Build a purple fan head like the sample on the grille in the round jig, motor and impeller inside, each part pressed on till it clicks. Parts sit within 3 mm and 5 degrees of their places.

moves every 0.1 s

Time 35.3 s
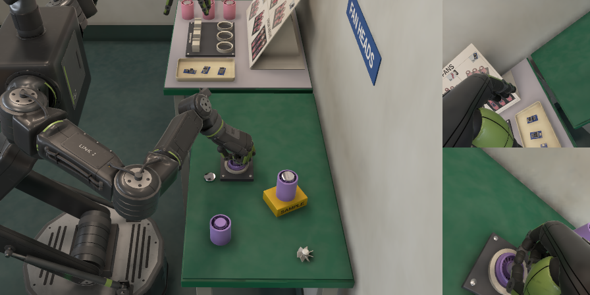C543 R510730490502600501600498498000t517539603i520554604m507544569r490540562l479540555e458680417 L473668585501600499400501496096t515512623i521394624m504394625r487393622l472396602e416654644

R499517498t502511496i501491497m500500497r500500497l500500498
R499519498i501492497m500500497l500500498
R499521498m500500497r500501497l500500498
Rt501510497m500500497l500501498
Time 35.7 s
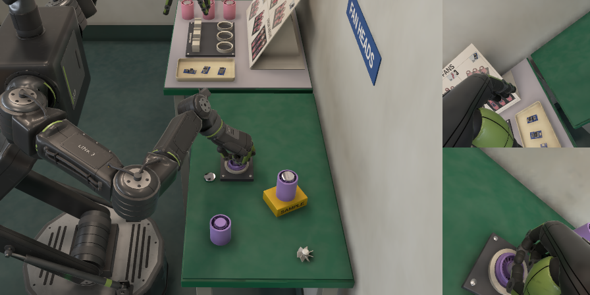C543 R510730490502600501600498498000t517539602i520554604m507544566r490540559l479540553e458680417 L473668585501600499400501496096t515512623i521394624m504394625r487393622l472396602e416654644

Rt502511497r500501498
R499521497t502512496i501491497m500501498r500501499
Rr500501499l500501499
R499520498
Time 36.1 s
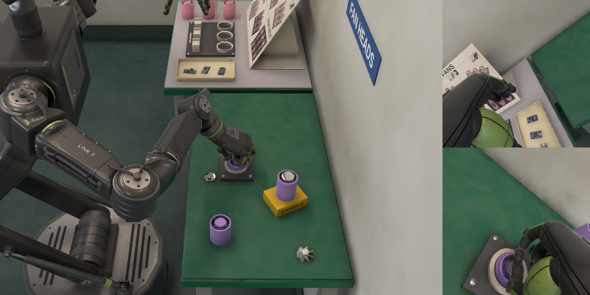C543 R510730490502600501600498498000t518539602i522553603m507545563r490542557l478541552e457680417 L473668585501600499400501496096t515512623i521394624m504394625r487393622l472396602e416654644

R499516499t501511497i498493498r499501499
R499511499i498494499r499501499
R499506498t501510498
R499501497
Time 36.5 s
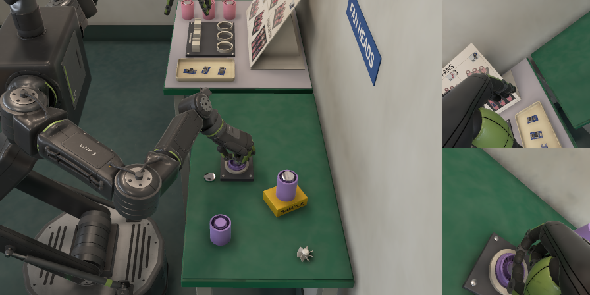C543 R510730490501600500600499498000t517539603i521554605m507545563r490542556l478542551e458680417 L474668586501600499400501496096t515512623i521394624m504394625r487393622l472396602e416654644

R500497498
R500494498
R500494499t502510495i499491496
Rt501508496i499492496
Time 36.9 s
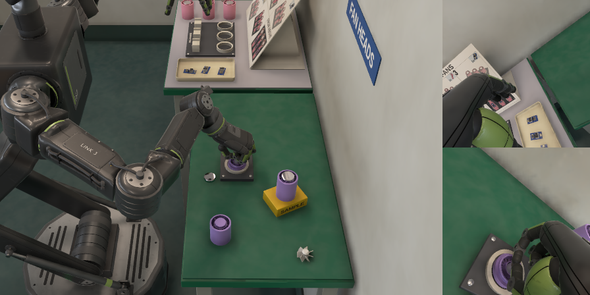C543 R510728489500600500600500498000t517541605i522554607m507545563r490543556l478542551e458679417 L474668585500600499400500496096t515512623i521394624m504394625r487393622l472396602e416654644

Rt501505497i498495497
Rt501504498i498497498
hold
Rr500501500
